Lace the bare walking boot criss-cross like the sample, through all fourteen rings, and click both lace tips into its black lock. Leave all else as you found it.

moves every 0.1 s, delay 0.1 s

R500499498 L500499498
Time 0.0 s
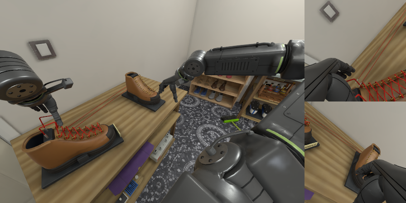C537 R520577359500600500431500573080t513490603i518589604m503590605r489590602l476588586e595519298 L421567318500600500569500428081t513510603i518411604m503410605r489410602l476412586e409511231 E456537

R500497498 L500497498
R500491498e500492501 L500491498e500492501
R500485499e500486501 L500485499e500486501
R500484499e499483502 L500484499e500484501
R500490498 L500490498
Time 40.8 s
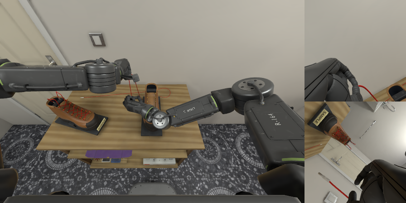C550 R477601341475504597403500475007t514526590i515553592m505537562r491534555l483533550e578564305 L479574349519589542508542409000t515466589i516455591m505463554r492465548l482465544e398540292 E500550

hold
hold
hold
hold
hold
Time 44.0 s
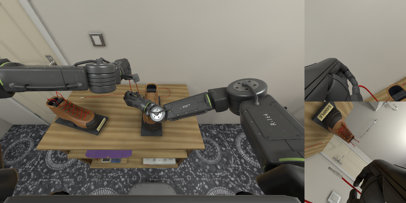C550 R475603350475504597403500475001t514529590i515548592m505537562r491534555l483533550e575565306 L479574348519589542508542409000t515466589i516455591m505463554r492465548l482465544e398540292 E500550

Rt500503500i500495499
Rt500503500i500495499
Rt500504500i500495499
Rt500504500i501495499
Rt500505500
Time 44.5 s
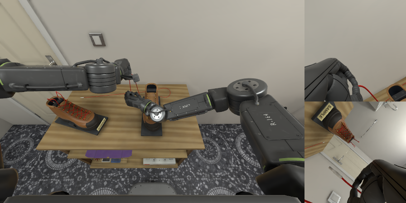C550 R475603350475504597403500475000t514532591i516543593m505537562r491534555l483533550e575565306 L479574348519589542508542409000t515466589i516455591m505463554r492465548l482465544e398540292 E500550

Rt501503498i501496497
Rt501506496i501494495m500500497r500500498l500500498
hold
Rr500500497
Rm500500497l501500498
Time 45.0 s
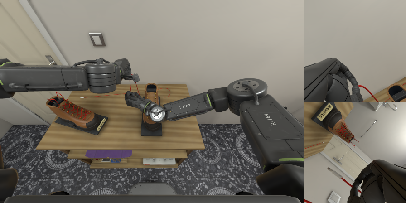C550 R475603350475504597403500475000t515533590i516542591m505537560r491534554l482533548e575565306 L479574348519589542508542409000t515466589i516455591m505463554r492465548l482465544e398540292 E500550

Rr500500498
Rm500500497r500500498l500500498
Rm500500497r500500498l500500498
Rr500500498
Rr500501498l500501498
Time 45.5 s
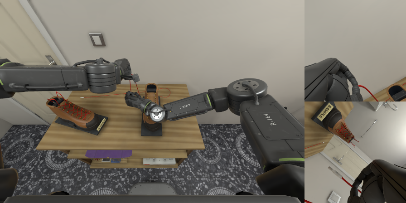C550 R475603350475504597403500475000t515533590i516542591m506537555r492533551l482533546e575565306 L479574348519589542508542409000t515466589i516455591m505463554r492465548l482465544e398540292 E500550

Lt500498500i500502499
Lt500502500i500498500m500500502r500500502l501501502
Rr500501499l500501499 Lt500506501i499493501m500501506r500501503l500501503
Lt500508501i499492501m500500504r500501506l500501505
Rr500501499 Lm500500502l500501504
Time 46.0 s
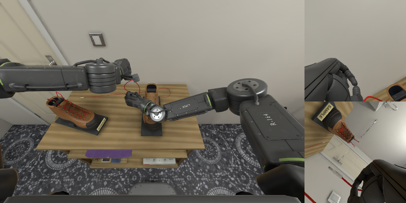C550 R475603350475504597403500475000t515534590i516542591m506537555r492535549l482534544e575565306 L479574348519589542508542409000t515469590i515451591m506463558r492466551l482466546e398540292 E500550

Lm500500502r500500504
Lm500500503
Lm500500503
hold
hold
